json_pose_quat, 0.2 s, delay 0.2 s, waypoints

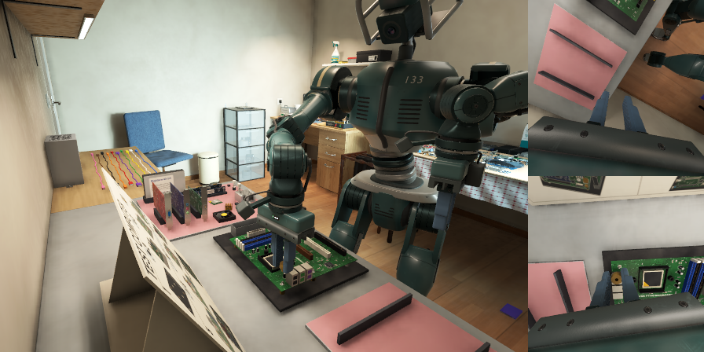R 579 1 91, 1 0 -100, -12 -99 0, 19. L 397 228 196, 0 0 -100, -100 -1 0, 26. Base. Camera 1000 319 443, -71 -63 -31, -66 75 1
{"right": {"position": [0.579, 0.001, 0.091], "rotation": [0.001, 0.998, -0.060, 0.005], "gripper": 0.019}, "left": {"position": [0.397, 0.228, 0.196], "rotation": [0.001, 0.712, -0.702, -0.003], "gripper": 0.026}, "base": [0.000, 0.000, 0.000]}

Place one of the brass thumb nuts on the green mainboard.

{"right": {"position": [0.576, -0.005, 0.063], "rotation": [0.001, 0.998, -0.060, 0.004], "gripper": 0.012}, "base": [-0.001, 0.000, 0.000]}
